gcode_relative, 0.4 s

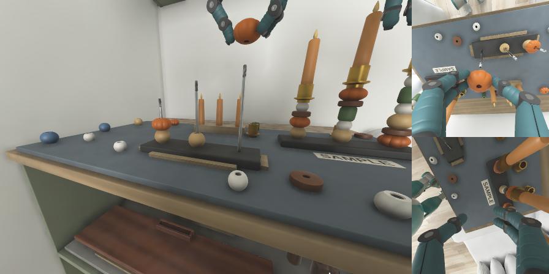R 387 -297 253, 1 -1 -100, 75 -66 1, 46, tips 0 -32 146, 12 31 147, -12 31 147. L 437 -89 239, 12 -13 -98, 58 82 -3, 37, tips 0 27 145, 12 -26 146, -12 -27 147. Base. Head -4 16. Camera 186 -6 132, 96 -7 -27, -7 -100 0

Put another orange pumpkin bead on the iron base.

T1 G91 G1 X0.0 Y0.0 Z0.0 A0.0 B0.0 C0.0 S46.9
T2 G91 G1 X-0.8 Y-0.3 Z-9.8 A0.0 B0.0 C0.0 S22.2
